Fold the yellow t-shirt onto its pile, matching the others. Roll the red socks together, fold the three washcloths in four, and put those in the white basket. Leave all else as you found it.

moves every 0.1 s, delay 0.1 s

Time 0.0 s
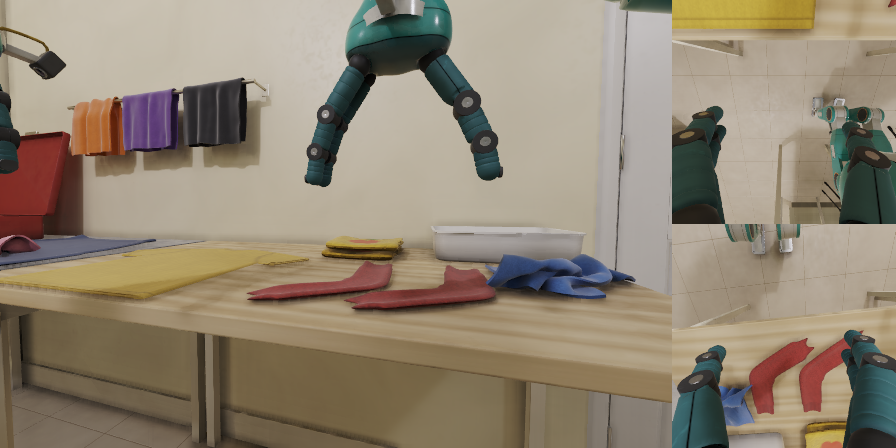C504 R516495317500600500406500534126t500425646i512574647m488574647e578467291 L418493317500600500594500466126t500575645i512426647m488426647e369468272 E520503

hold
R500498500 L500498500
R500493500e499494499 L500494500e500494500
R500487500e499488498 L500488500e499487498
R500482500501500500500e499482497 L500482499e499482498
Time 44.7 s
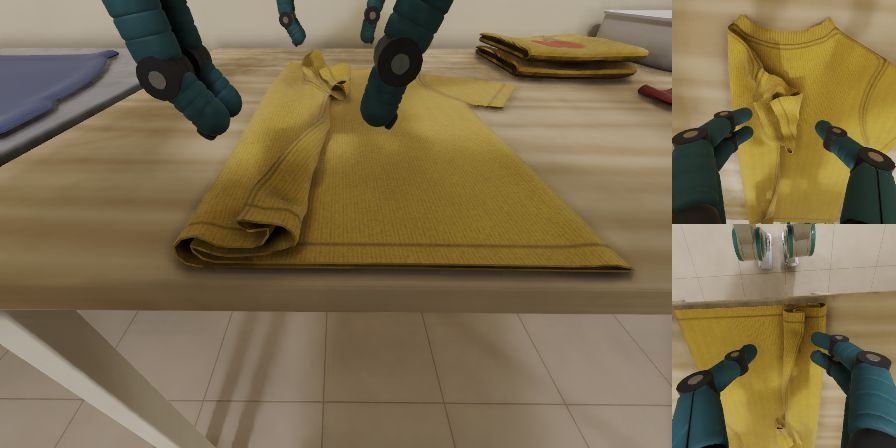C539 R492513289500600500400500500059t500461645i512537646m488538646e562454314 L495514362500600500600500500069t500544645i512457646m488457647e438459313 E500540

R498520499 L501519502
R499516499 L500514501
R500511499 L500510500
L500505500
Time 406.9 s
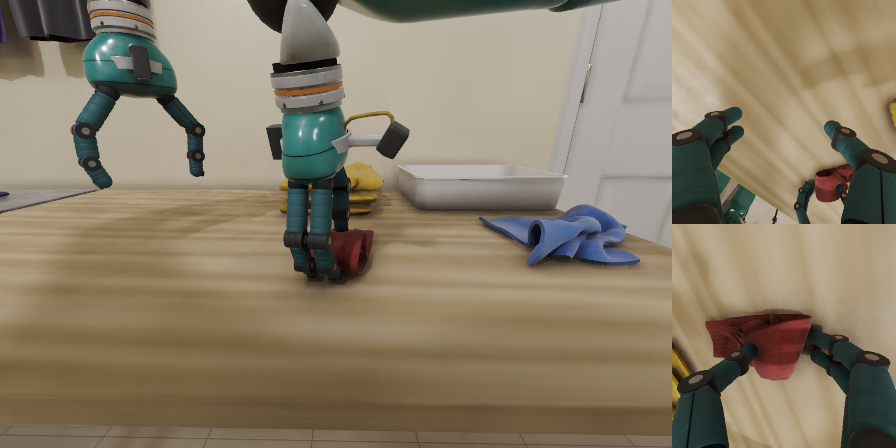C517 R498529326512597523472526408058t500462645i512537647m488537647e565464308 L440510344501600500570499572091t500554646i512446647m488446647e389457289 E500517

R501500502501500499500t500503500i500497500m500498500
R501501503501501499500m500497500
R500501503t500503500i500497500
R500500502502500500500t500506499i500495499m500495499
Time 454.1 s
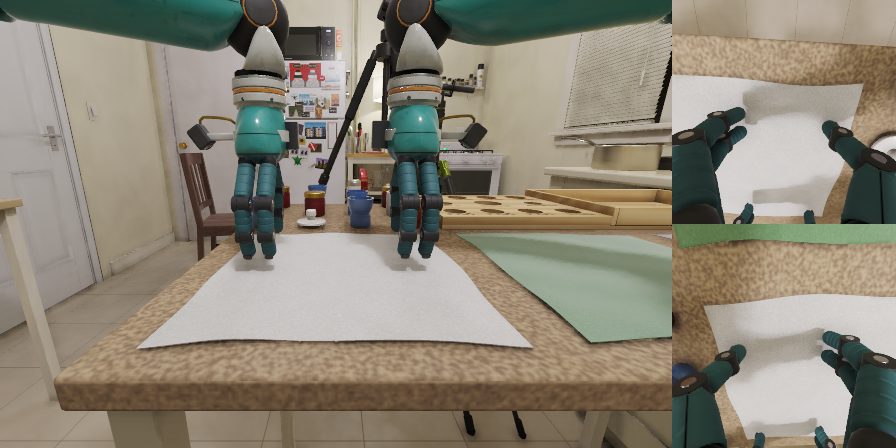C514 R523525336500600499500499400086t500448646i512551647m488551647e588463301 L480525336500600500500500600086t500552646i512449647m488449647e414462301 E500514

R498500490t500493500i500507500m500507500 L502500491t500507500i500493500m500493500
R498500491t500496500i500504500m500504500 L501500491t500503500i500497500m500497500
R498500492t500492500i500507500m500508500e502496499 L501500491t500508500i500492500m500492500
R499500492t500496500i500504500m500504500 L502500492t500503500i500497500m500496500
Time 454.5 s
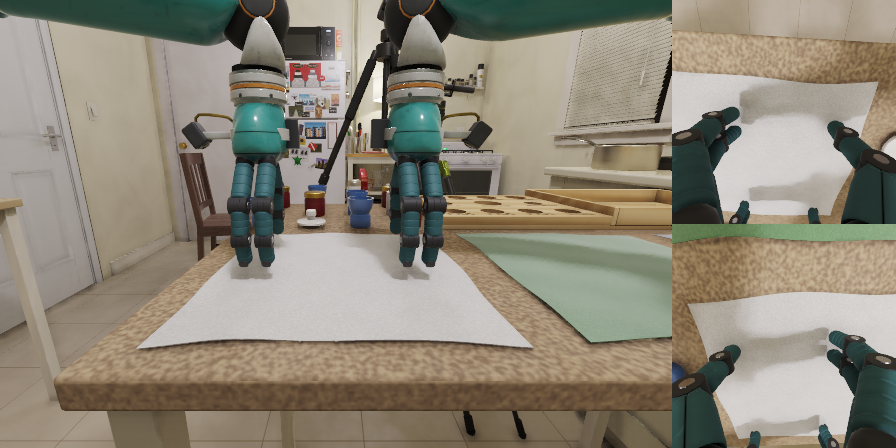C514 R522525332500600499500499400099t500442646i512557647m488557647e590463301 L480524332500600500500500600098t500558646i512443647m488443647e413462301 E500514

R499500492t500492499i500508499m500508499 L502500493t500508500i500491500m500491500
R499500494t500496499i500504499m500504499 L501500494t500503500i500497500m500497500
R499500495t500492500i500508500m500508500 L500500495t500508500i500491500m500492500
R500500495t500497500i500503500m500503500 L500501495t500503500i500497500m500497500
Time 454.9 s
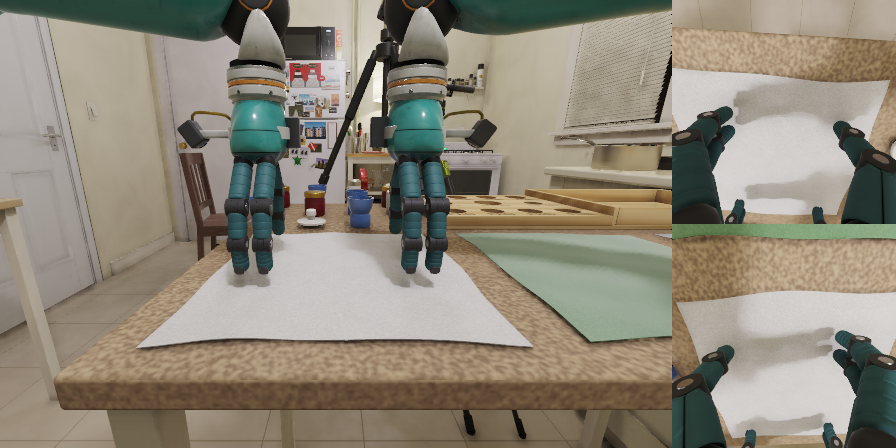C514 R522525329500600499500499400113t500434645i512564647m488564647e590462301 L481524329500600499500501600112t500565646i512436647m488436647e412462301 E500514

R500502496t500494501i500508500m500508500 L500502496t500508500i500492500m500492500
R500503497t500497500i500503500m500503500 L500503497t500503500i500497500m500497500
R500504497t500494500i500505500m500505500 L500503497t500506500i500495500m500495500
R500504497 L500503497i500497500m500497500
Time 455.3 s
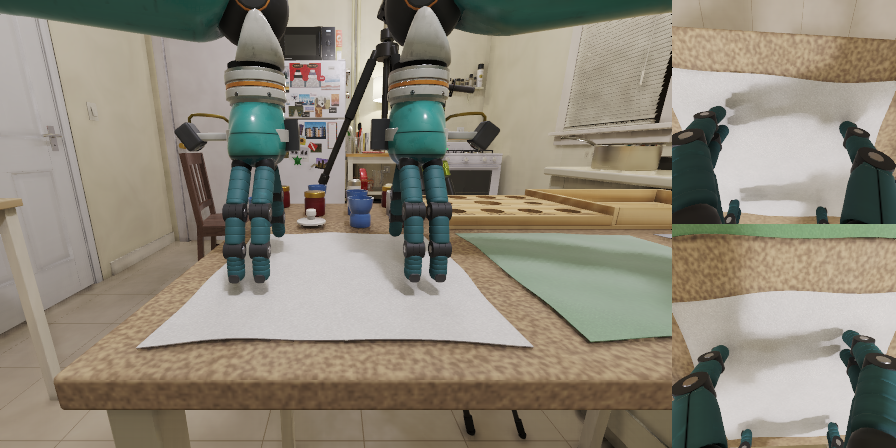C514 R522526328500600499500499400126t500428646i512572647m488572647e591462300 L481525327500600499500501600126t500572646i512429647m488429647e411462300 E500514

R500504498i500502500 L500503498
R500503498 L500503498
R500502499 L500503499
R500502499
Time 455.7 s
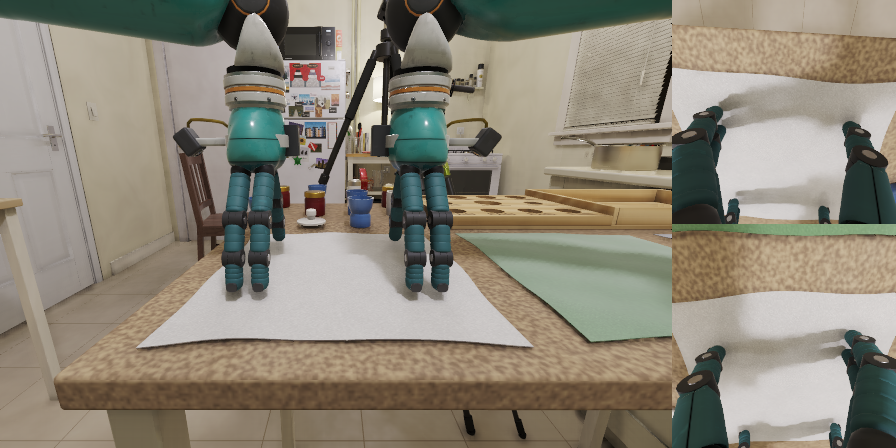C514 R522527326500600499500499400126t500424645i512574647m488574647e591463300 L481526326500600499500501600126t500576646i512426647m488426647e411463300 E500514

L500501500
R500501500 L500501499
hold
hold
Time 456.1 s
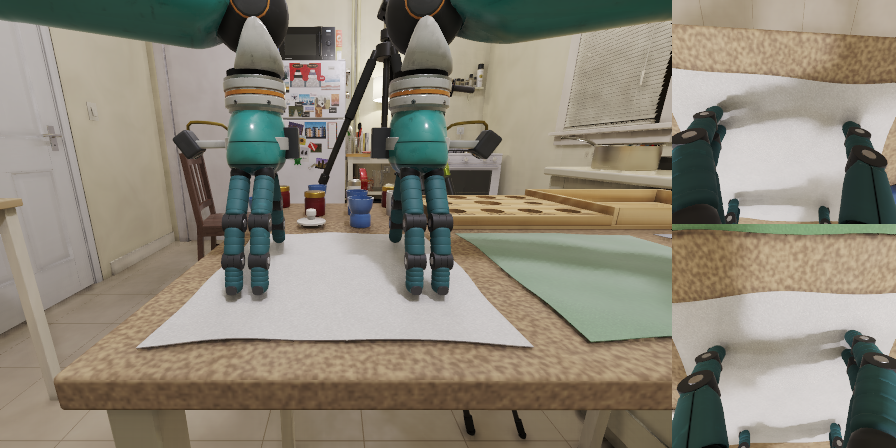C514 R522528326500600499500499400126t500424645i512574647m488574647e591463300 L481527326500600499500501600126t500576646i512426647m488426647e411463300 E500514

hold
R500501500 L500501500
R500502500 L500502500
R500503500 L500504500
R500504500 L500504500
R500504500 L500504500
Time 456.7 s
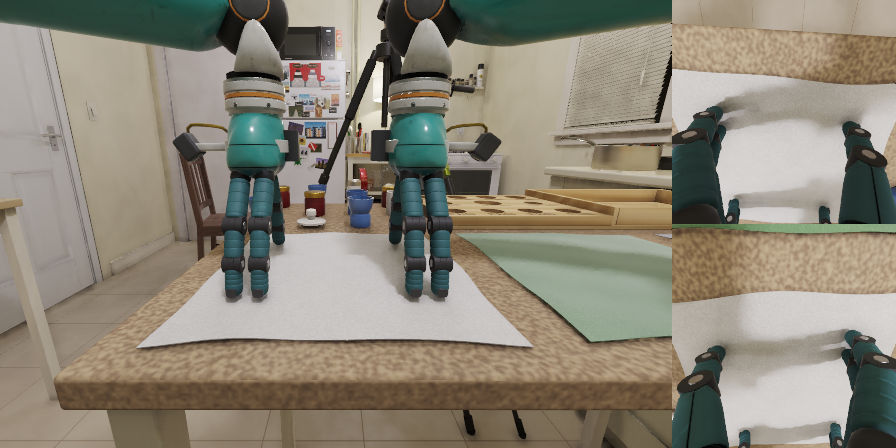C514 R522529326500600499500499400126t500424645i512574647m488574647e591464300 L481528326500600499500501600126t500576646i512426647m488426647e411464300 E500514

R500503500 L500503500
R500503499 L500503500
R500503499 L500504500
Rt500501500 L500504500
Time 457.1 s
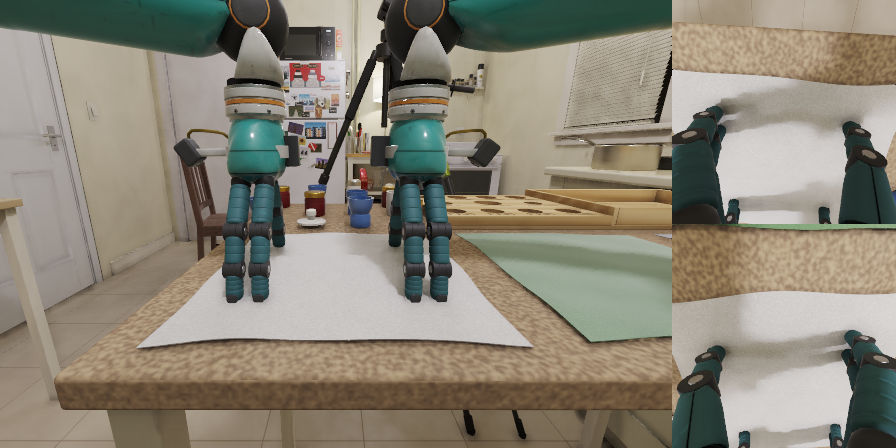C514 R522530326500600499500499400126t500424645i512574647m488574647e591464300 L481529326500600500500500600126t500576646i512426647m488426647e411464300 E500514

R500503500 Lt500499500i500501500
Lm500501500
hold
Rt500502501 Lt500498500
hold
Lt500498500i500502500
Lm500502500
hold
Rt500503501 Li500502501
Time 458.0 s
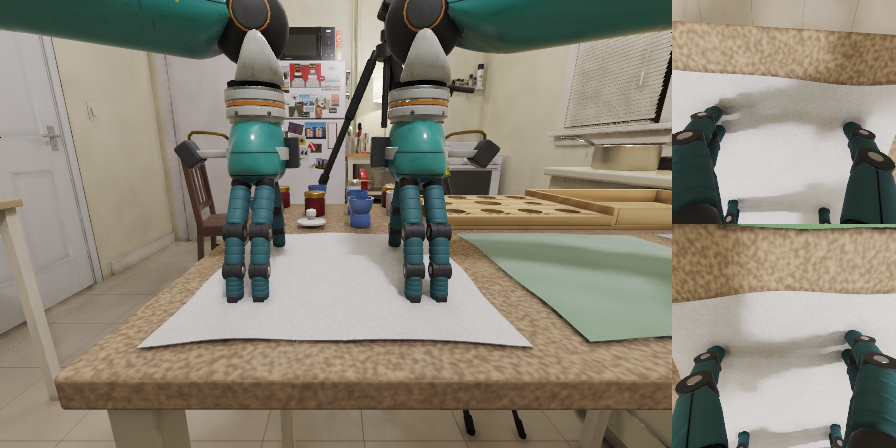C514 R522530326500600499500499400126t500424645i512574647m488574647e591465300 L481529326500600499500501600126t500576644i512425646m488425646e411465300 E500514

Rt500504501i500498500m500498499 L500503500t500496501i500504501m500504501
Rt500506502i500496501m500497501 Lm500503501
Rt500512504i500491503m500491503 Lt500495501m500504501
R501503500t500517505i500487504m500488504 L500504500t500495502i500504502
Rt500515504i500489503 Lt500493502i500506501m500506501
Rt500517504i500488503m500488503 L500503500t500492503i500507502m500506502
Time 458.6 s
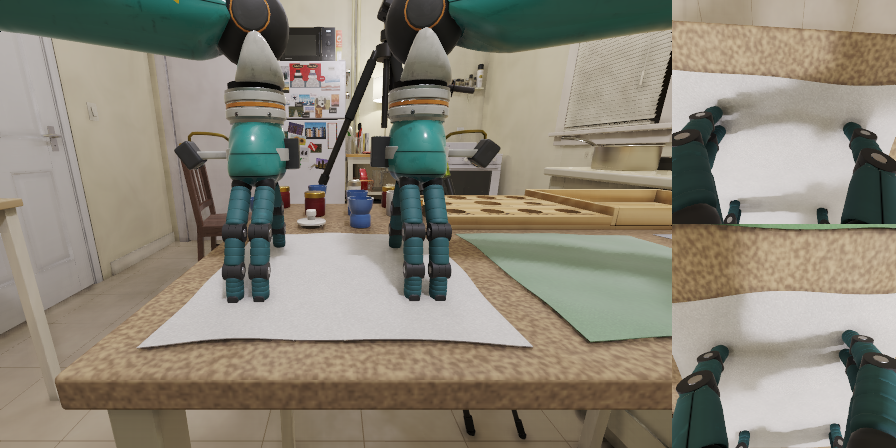C514 R522530327500600499500499400124t500429647i512570648m488570648e591465300 L481530326500600500500500600126t500576644i512426646m488426645e411465300 E500514

Rt500515503i500489503m500489503 Lt500486505i500511504m500510504
R500504500t500514503 Lt500482505i500514504m500513504
Rt500513502i500490502m500490502 L499504500i500513504
R501504500t500512501i500491501m500491501 Lt500482504i500514503m500513503
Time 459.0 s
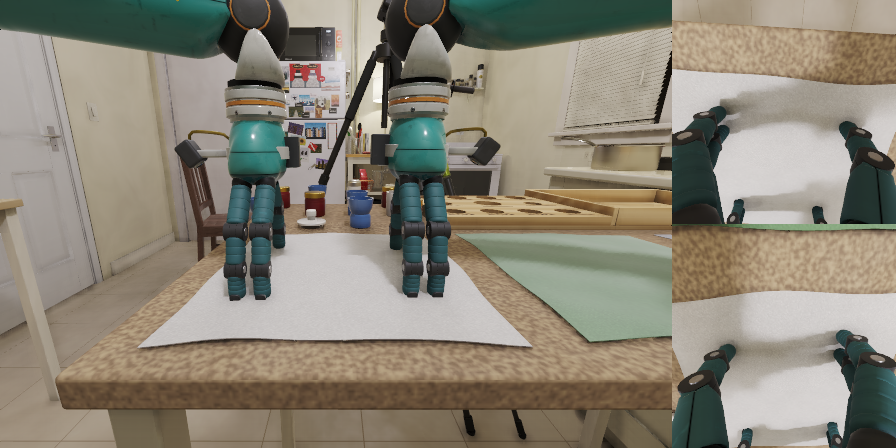C514 R522529327500600500500500400112t500436648i512565649m488565649e591464301 L481529326501600500500500600122t500570646i512431647m488431647e411465301 E500514

R501504500t500511501i500491501m500491501 L499505500t500484503i500512503m500512503
R501504500t500511501i500492501m500492501 L499505500i500512503
Rt500510500i500492500m500492500 L499505500t500486502i500511502m500510502
R500503500t500510500i500492500m500492500 L499505500m500510501
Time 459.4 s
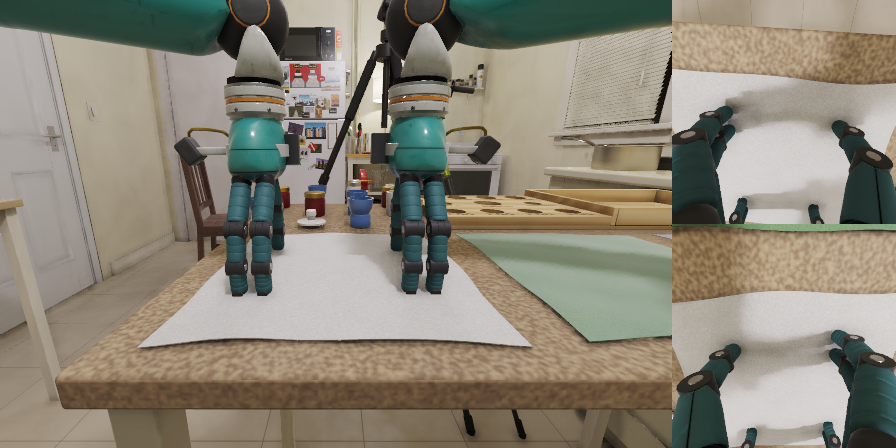C514 R522529327500600500500500400101t500442648i512560649m488560649e591464300 L481528326501600500500500600110t500563648i512436648m488436649e411464300 E500514

Rt500510500i500492500m500492500 L499504500t500488501i500510501
Rt500509499i500493499m500493499 Lt500488501i500510501m500509501
Rt500506499i500495499m500495499 Lt500488500i500509500m500508500
Rt500503499 L499504499t500489500i500509500m500508500
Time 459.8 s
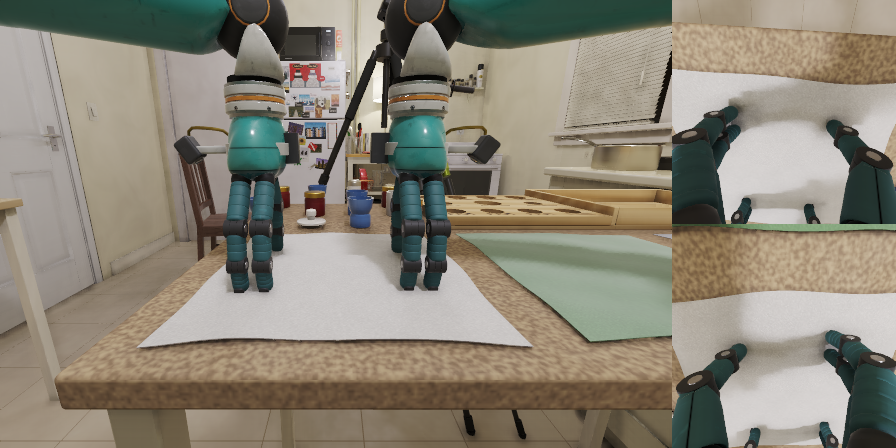C514 R522529327500600499500499400086t500450648i512553649m488553649e591464300 L481528327500600500500500600098t500557648i512442649m488442649e411464300 E500514

Rt500499499i500500499m500500499 Lt500489500i500509500m500508500
Rt500497499i500501499m500501499 Lt500490499i500509500m500508500
Rt500494499i500504499m500504499 L500503500t500490499i500508500m500508500
Rt500491499i500506499m500506499 Lt500494499i500506499m500506499
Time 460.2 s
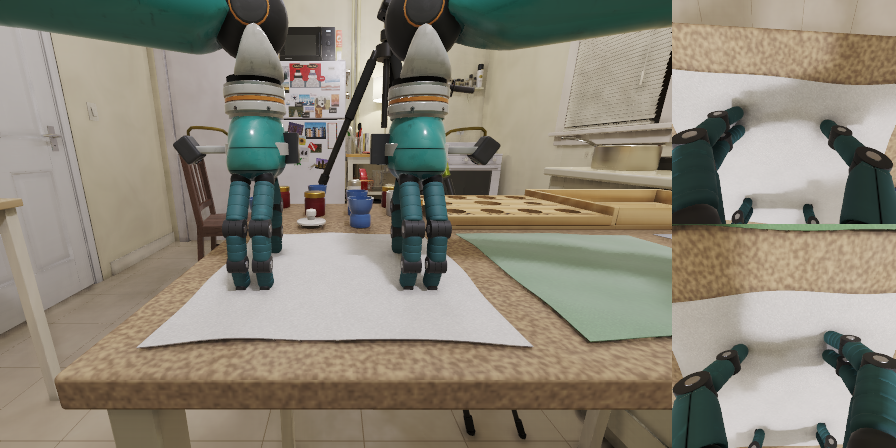C514 R522529326500600499500499400085t500450647i512552647m488552647e591464300 L481528326500600500500500600084t500549647i512448648m488448648e411464300 E500514

Rt500492499 L500504500t500501499i500501499m500501499
Ri500506499m500506499 Lt500506499i500497499m500497499
Ri500503500 Lt500508500i500495500m500495500
Rm500504500 Lt500510499i500496499m500496499
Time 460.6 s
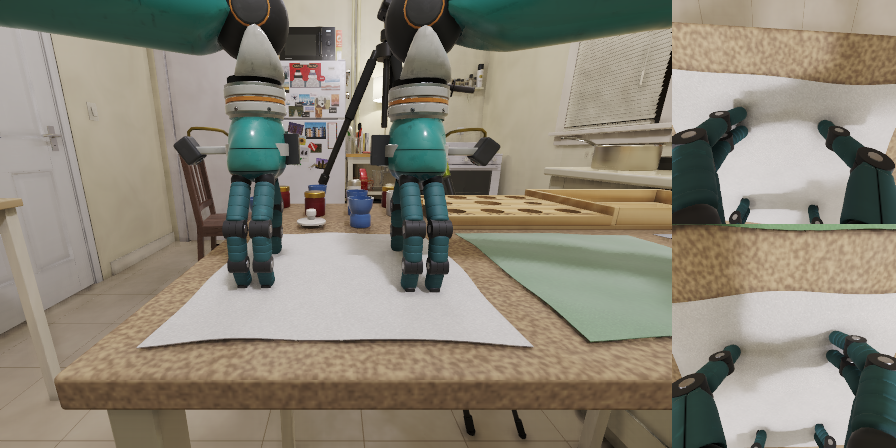C514 R522530326500600499500499400099t500442646i512558646m488557647e591464300 L481528326500600499500501600081t500549646i512451647m488450647e411464300 E500514

R501501500m500503500 Lt500509499i500490499m500491499
R500500500m500500501 L500500500t500507499i500489499m500489499
Ri500499500m500498500 Li500489499m500489499
Li500496500m500496500
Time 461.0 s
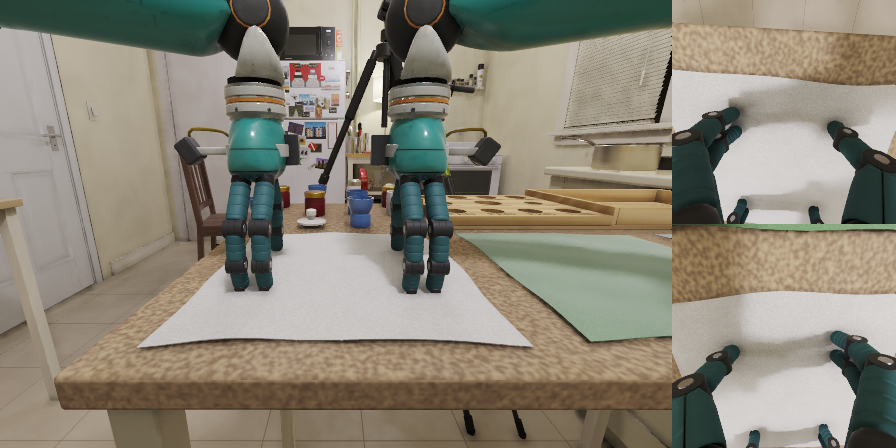C514 R522529326500600499500499400101t500441645i512559647m488560647e591464300 L481528326500600499500501600099t500558645i512442647m488442647e411464300 E500514

Li500501500m500501500
hold
E501500
E514494
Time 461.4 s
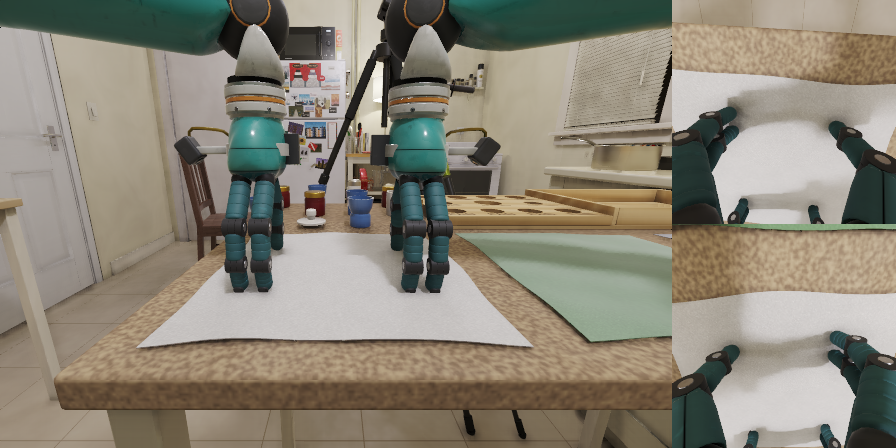C514 R522529326500600499500499400100t500441645i512558647m488558647e591464300 L481528326500600499500501600101t500559645i512441646m488441647e411464300 E500514

Li500501500m500501500 E542483
E574469
E599459
E606456
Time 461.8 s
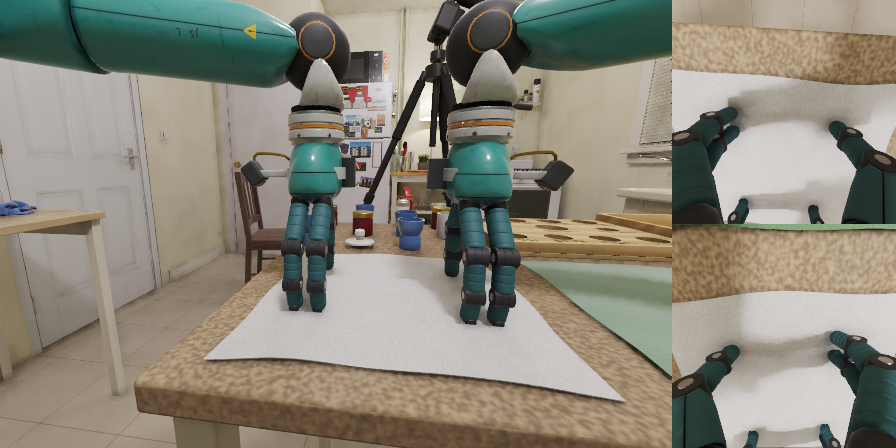C511 R534534321500600499485499401100t500441645i512558647m488558647e600468285 L494532327500600499515501599101t500560645i512442646m488442647e421468312 E515508

E594461
E563474
hold
hold
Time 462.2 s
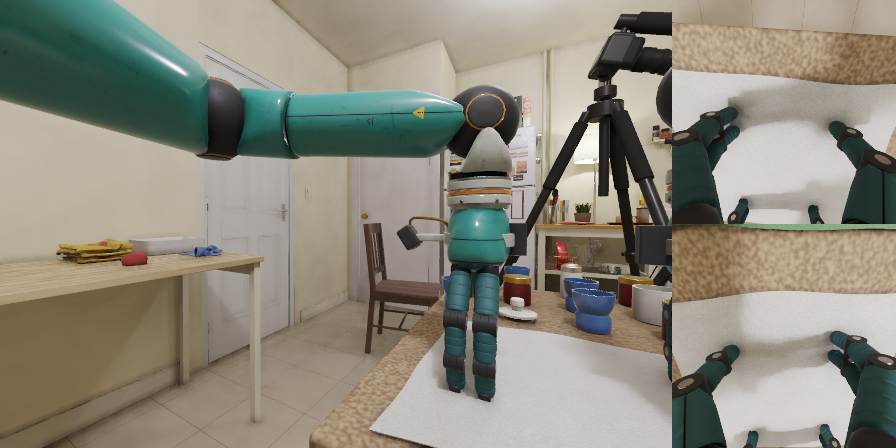C502 R567535298499600499447499416100t500441645i512558647m488558647e612470239 L533534320500600499553501585101t500560645i512442646m488442647e460470335 E533501

hold
hold
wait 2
R500497500 L500497500
R500492499 L499492499
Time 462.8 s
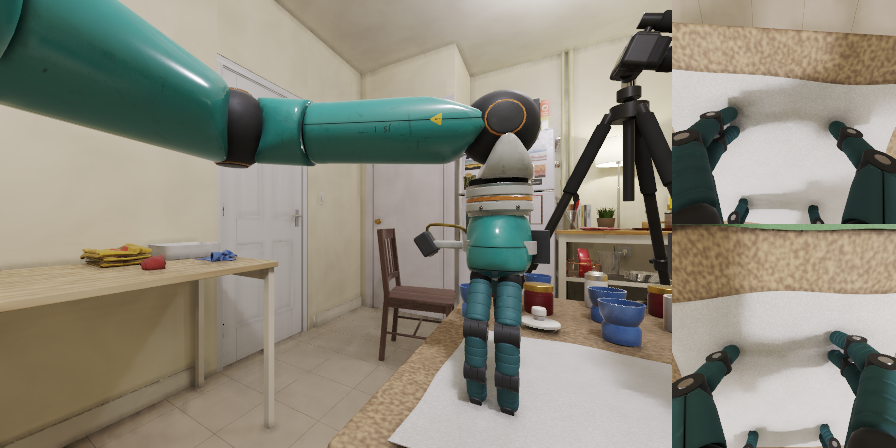C501 R570535295499600499443499418100t500441645i512558647m488558647e613470234 L537534318500600499557501582101t500560645i512442646m488442647e465470336 E534500

R499485498 L498485499
R499479497 L497480498
R499475496501500499500 L496476497
R499474494 L495475497
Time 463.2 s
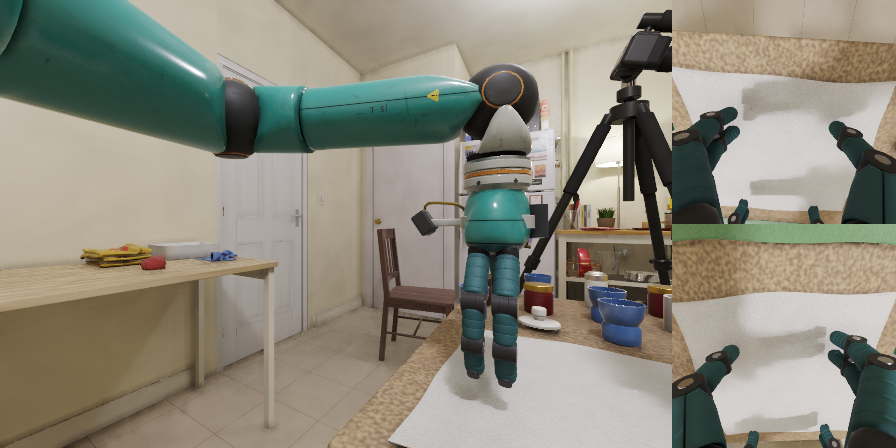C501 R570528294500600499443499418100t500441645i512558647m488558647e613468233 L536527317500600499557501582101t500560645i512442646m488442647e464467336 E534500

R500474492 L493474497
R501474491 L491475497
R502475489 L489475497
R503475487e504485489 L487475498
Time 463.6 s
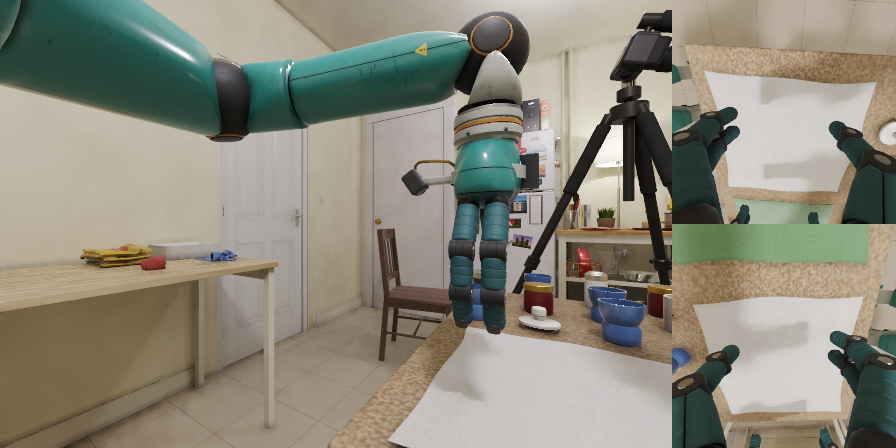C501 R571515290500600500443500418100t500441645i512558647m488558647e615461229 L532515316500600499557500582101t500560645i512442646m488442647e460460336 E534500

R504475484e504484486 L485476498e493493499
R505476482e504486485 L483476498500500500500e484485498
R506477481e505488483 L481478498
R506477480e505489482 L480477498
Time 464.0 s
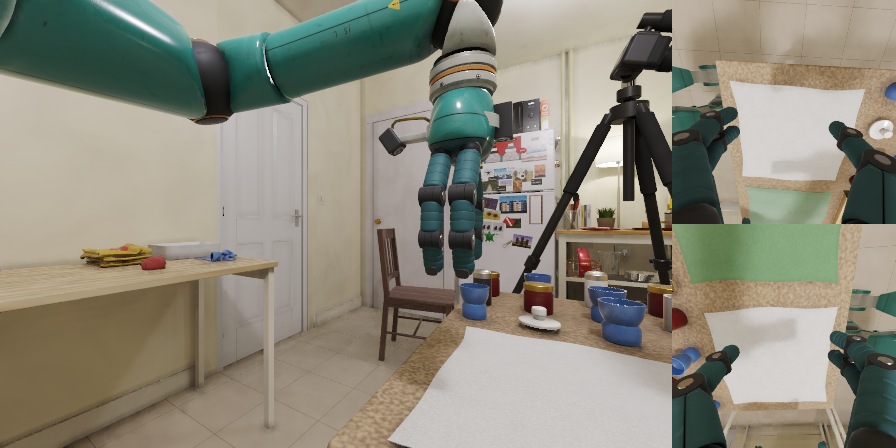C501 R572506283500600500443500418100t500441645i512558647m488558647e616456224 L526505315500600500557500582101t500560645i512442646m488442647e455456336 E534500

R506478480 L480479498
R506482480 L481482499
R504487485 L486487499
R503492491 L491492499
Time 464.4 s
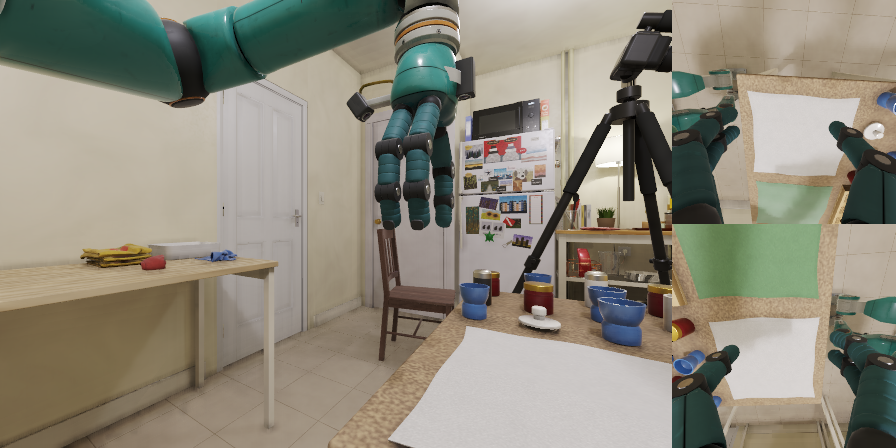C501 R575497275500600501443500418100t500441645i512558647m488558647e618451216 L518497315500600500557500582101t500560645i512442646m488442647e447451335 E534500

R502497496 L496497500
R501499499
R500500500 L500500500
L500500500
L500499500
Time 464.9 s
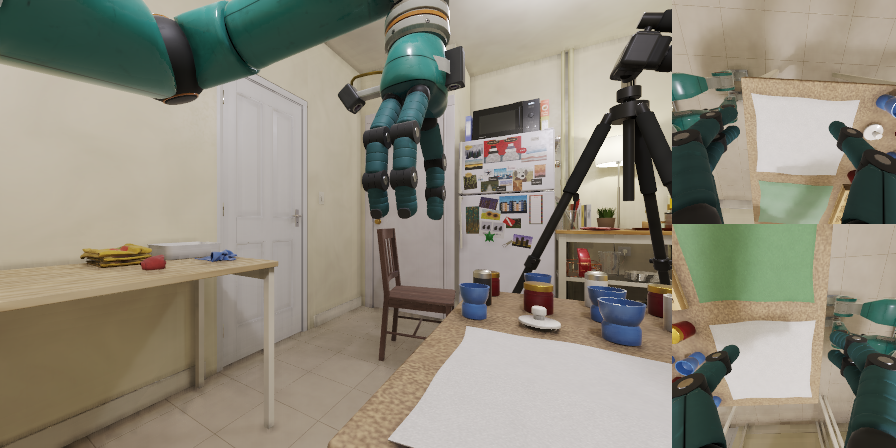C501 R576495273500600500443500418100t500441645i512558647m488558647e619450214 L516495314500600500557500582101t500560645i512442646m488442647e445450335 E534500

R500495500e500503502 L500495500501500500500e502501501
R500487500e501503505 L500487500e502498501
R500480500501500500500e499498504 L500480500e501491500
R500474500e498491503 L500474499501500499500e500484498
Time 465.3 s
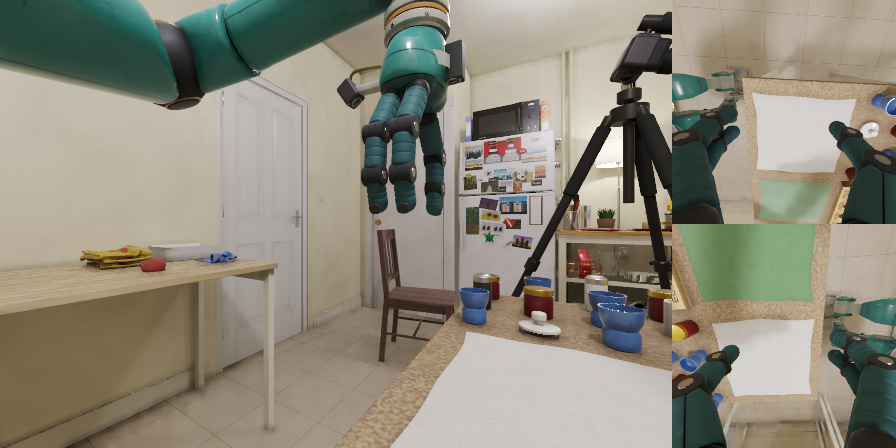C500 R576492281500600500444500417100t500441645i512558647m488558647e621453223 L516492322500600501556499583101t500560645i512442646m488442647e446452341 E534500

R500471499500500499500e496489504 L500471499e501481496
R499475499e495486502 L500475500e500481495
R499478500e495484499 L499478500e499480495
R500478500501500500500e495482497 L499478499e498479493
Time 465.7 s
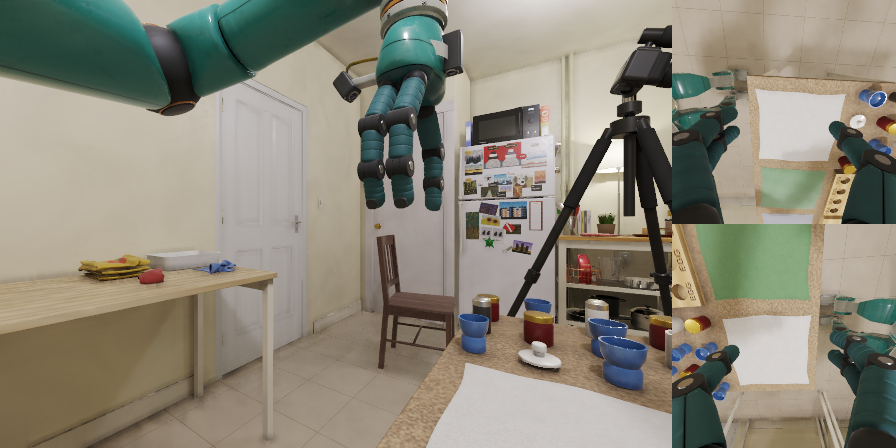C500 R575494279501600501443502418100t500441645i512558647m488558647e618461222 L516494320501600501556498582101t500560645i512442646m488442647e446457339 E534500

R500480499e494483496 L500480499e498479493
R500480499e493483496 L500480500501500500500e497479492
R500480500e492483496 L500480500e497479490
R500482500e490485496 L500482500e497480489
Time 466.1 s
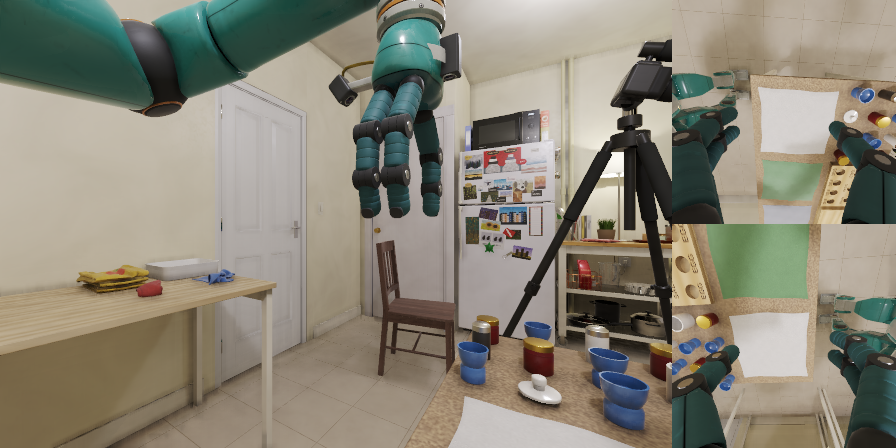C499 R575495272501600502442502418100t500441645i512558647m488558647e615464214 L516495314501600502557497582101t500560645i512442646m488442647e445458330 E534500

R500486501499500500500e489487495 L500486501499500500500e496482488
R500493501e488490494 L501493501e497486487
R501502502498500501500e491501497 L501502501498500501500e500496491
R501505502e496506501 L501505502e501503497
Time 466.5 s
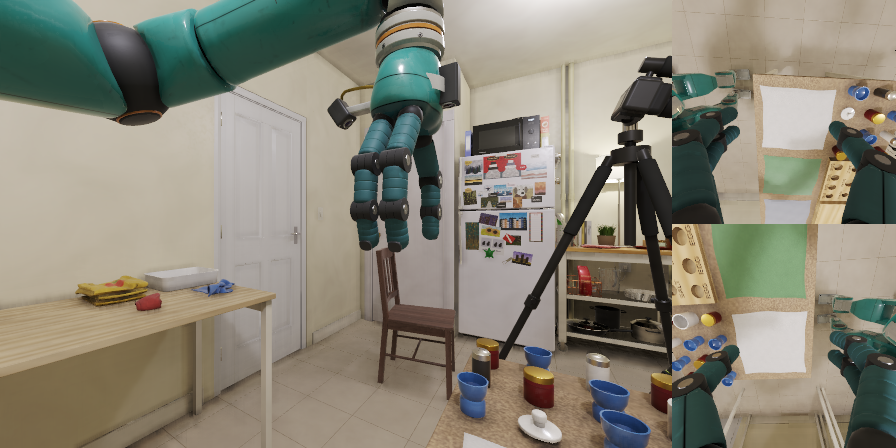C500 R577500273501600501443501418100t500441645i512558647m488558647e612468213 L517500314501600501557499582101t500560645i512442646m488442647e445461324 E534500

hold
hold
R500495499
hold
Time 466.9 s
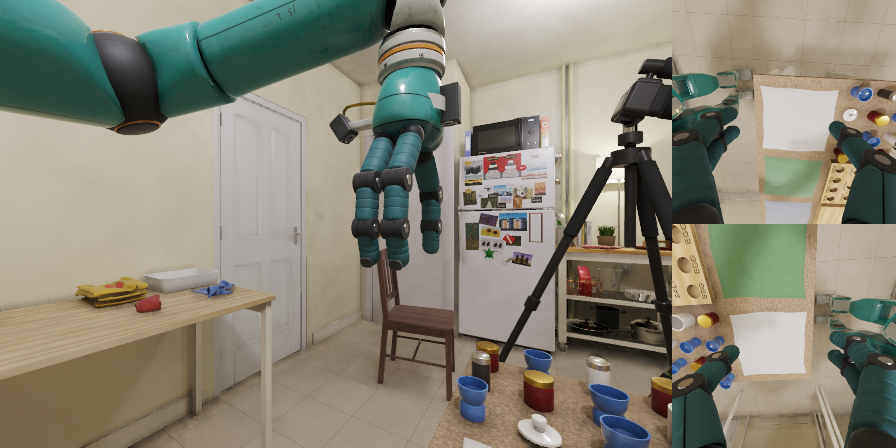C500 R577506273500600500443500418100t500441645i512558647m488558647e611474212 L517506314500600500557500582101t500560645i512442646m488442647e445466323 E534500

B500501503
L500499500 B500502510
B500503520
B501505529
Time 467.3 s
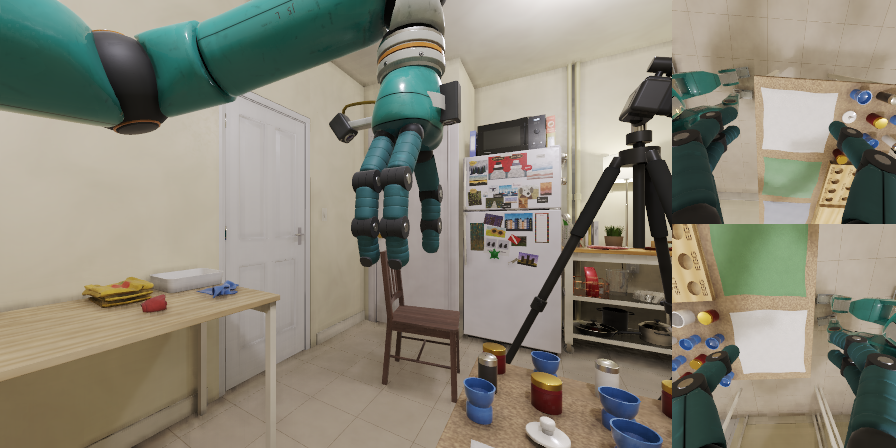C500 R576506274500600500444500417100t500441645i512558647m488558647e611474212 L516506315500600500556500583101t500560645i512442646m488442647e445465324 E534500

B501507538
B500508546
B500509554
B501510561
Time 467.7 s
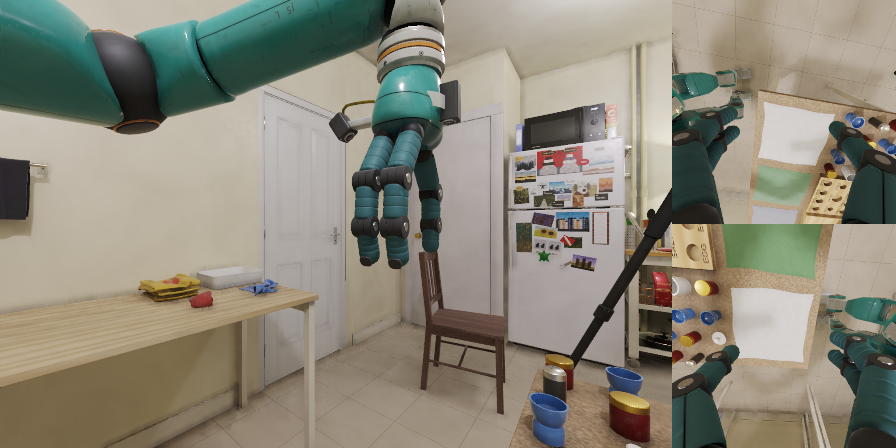C500 R576509276500600500445500417100t500441645i512558647m488558647e612477213 L515509315500600500555500584101t500560645i512442646m488442647e446469324 E534500

B501511567
B500512571
B500513575
B501514577
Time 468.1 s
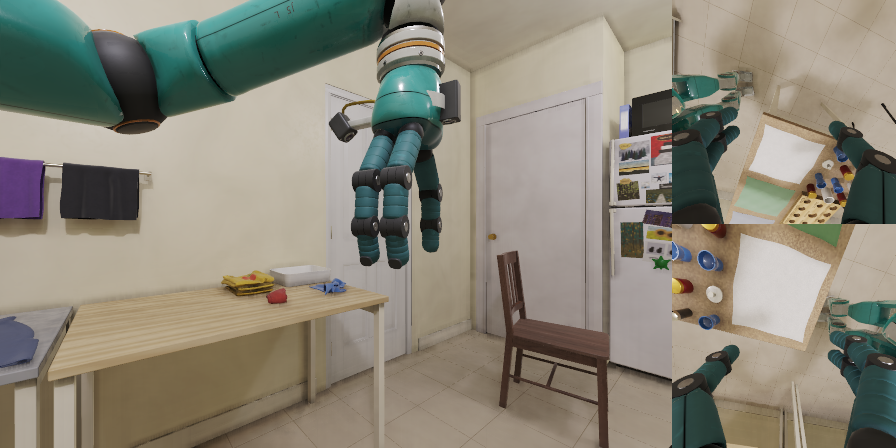C500 R570505278500600500448500415100t500441645i512558647m488558647e608473219 L508505315500600500552500586101t500560645i512442646m488442647e436465320 E534500

B501514579
B500514580
B500514580
B500513578
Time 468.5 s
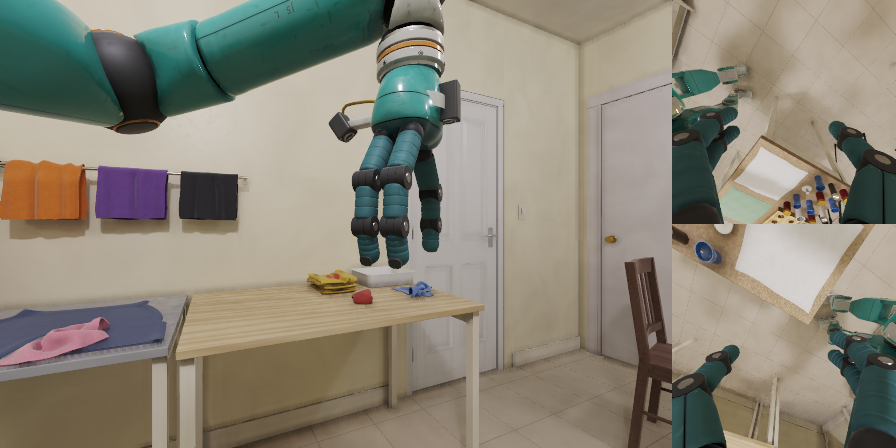C500 R575503276500600500445500417100t500441645i512558647m488558647e611472212 L514503316500600500555500584101t500560645i512442646m488442647e446463324 E534500

B500512575
B501512571
B501512566
B501511560
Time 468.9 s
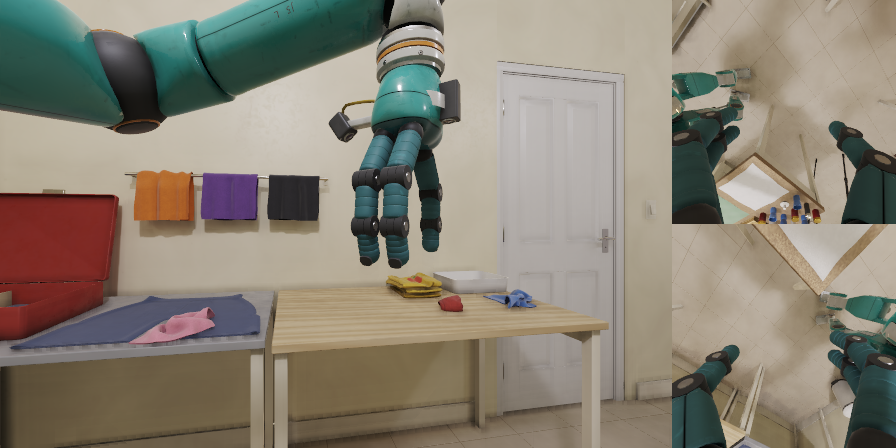C501 R573509276500600500448500415100t500441645i512558647m488558647e611477217 L511509314500600500552500585101t500560645i512442646m488442647e439469319 E534500

B500509553
B500507546
B500506538
B501505529
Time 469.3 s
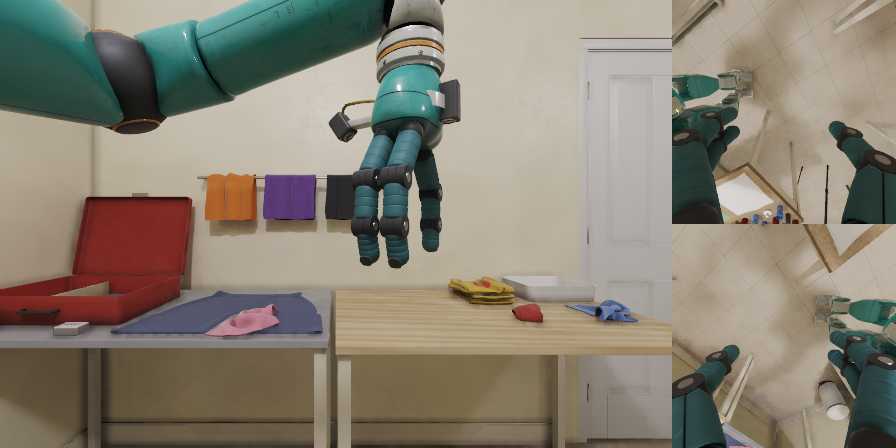C501 R572505275500600500445500417100t500441645i512558647m488558647e608473213 L512505314500600500555500584101t500560645i512442646m488442647e441465322 E534500

B501504519
B500502510
B500501505
B501500509
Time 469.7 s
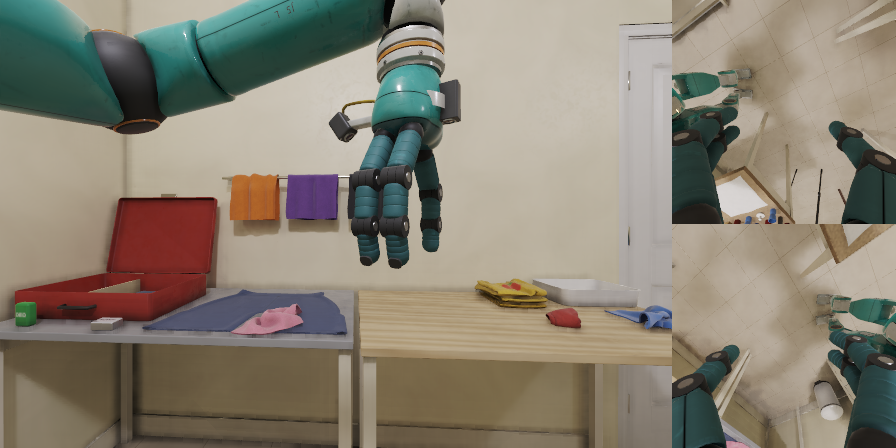C500 R578501274500600500443500418100t500441645i512558647m488558647e612470213 L518501315500600500557500582101t500560645i512442646m488442647e446461324 E534500

B503501518
B505502527
B506503536
B507504545
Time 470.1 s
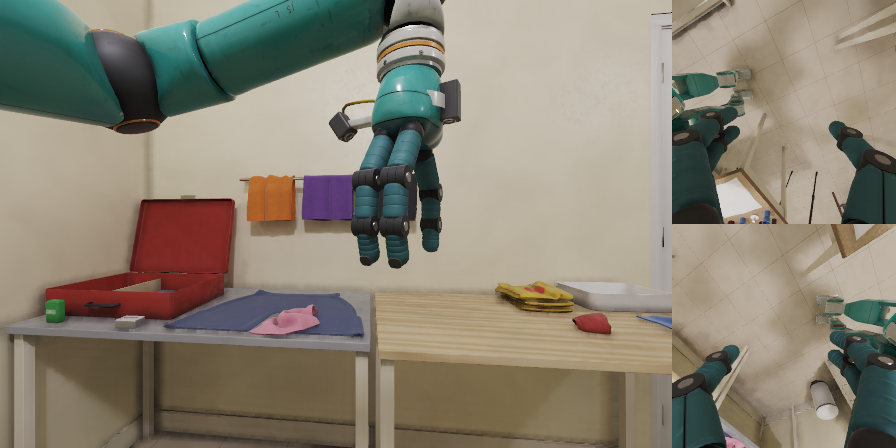C500 R570506276500600500443500418100t500441645i512558647m488558647e604474214 L510506317500600500556500583101t500560645i512442646m488442647e439465327 E534500

B508504553
B509505560
B510506565
B511506570
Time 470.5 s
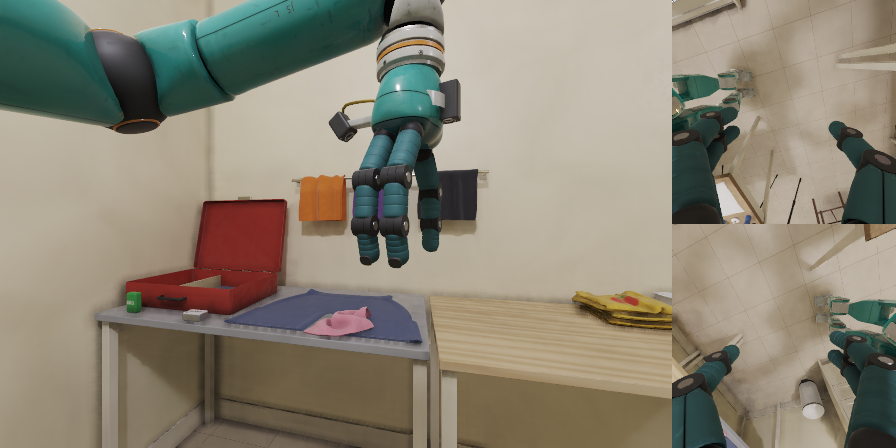C500 R577502276500600500445500417100t500441645i512558647m488558647e612471212 L516502316500600500555500583101t500560645i512442646m488442647e447462325 E534500

B512506574
B512506578
B512507580
B512507580
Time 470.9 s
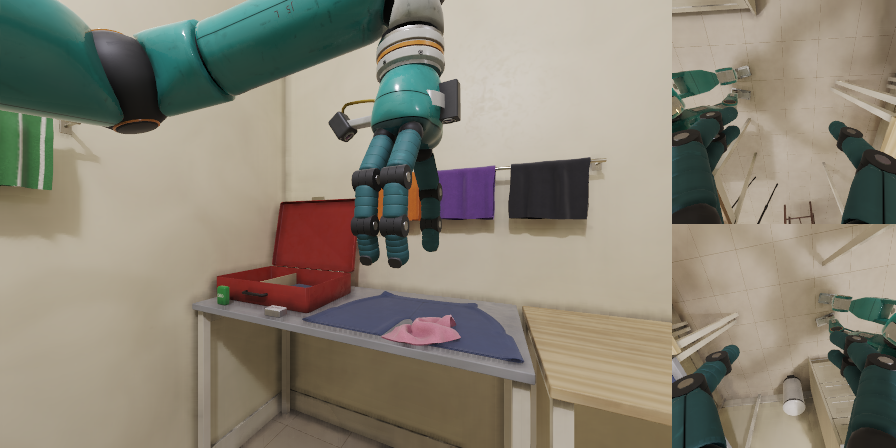C500 R576504277500600500446500416100t500441645i512558647m488558647e611473213 L515504316500600500554500584101t500560645i512442646m488442647e445464324 E534500

B512507579
B512506578
B511506576
B511506572
